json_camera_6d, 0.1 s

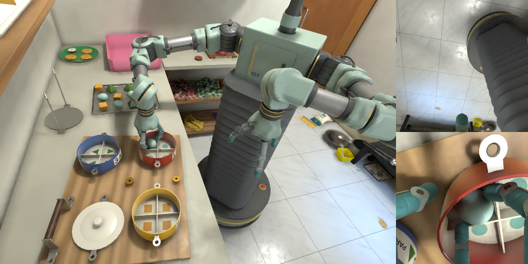R -210 33 921, -11 71 69, 78 49 -39, 57, tips 0 -38 146, 31 18 146, -31 18 146. L 175 59 683, -10 72 69, -83 -45 34, 142, tips 0 82 147, 71 -41 147, -71 -41 147. Base. Camera 732, 10 -72 -69
{"right": {"position": [-0.210, 0.033, 0.921], "rotation": [0.617, -0.497, 0.610, 0.779, 0.494, -0.386], "gripper": 0.057, "thumb": [0.000, -0.038, 0.146], "index": [0.031, 0.018, 0.146], "middle": [-0.031, 0.018, 0.146]}, "left": {"position": [0.175, 0.059, 0.683], "rotation": [-0.554, 0.535, -0.638, -0.826, -0.447, 0.342], "gripper": 0.142, "thumb": [0.000, 0.082, 0.147], "index": [0.071, -0.041, 0.147], "middle": [-0.071, -0.041, 0.147]}, "base": [0.000, 0.000, 0.000]}

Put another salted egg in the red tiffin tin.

{"right": {"position": [-0.209, 0.029, 0.917], "rotation": [0.617, -0.497, 0.610, 0.779, 0.494, -0.386], "gripper": 0.057, "thumb": [0.000, -0.037, 0.147], "index": [0.031, 0.018, 0.146], "middle": [-0.031, 0.018, 0.146]}, "left": {"position": [0.175, 0.059, 0.683], "rotation": [-0.554, 0.534, -0.639, -0.826, -0.448, 0.342], "gripper": 0.142, "thumb": [0.000, 0.082, 0.147], "index": [0.071, -0.041, 0.147], "middle": [-0.071, -0.041, 0.147]}, "base": [0.000, 0.000, 0.000]}
